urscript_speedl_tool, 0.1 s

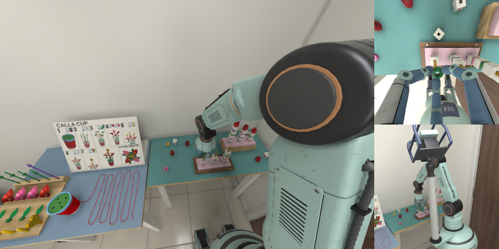R 94 589 351, 6 100 4, 92 -4 -38, 21, tips 0 -17 147, 17 10 146, -17 9 147. Base. Camera 1523, 0 72 69, 100 0 0

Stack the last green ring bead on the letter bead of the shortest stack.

speedl(in_tool([0.000, 0.000, 0.000, 0.00, 0.00, 0.00]), a=5)
rq_move(243)
set_thumb([0.000, 0.000, 0.000])
set_index([0.000, 0.000, 0.000])
set_middle([0.000, 0.000, 0.000])
set_base([0.000, 0.000, 0.00])
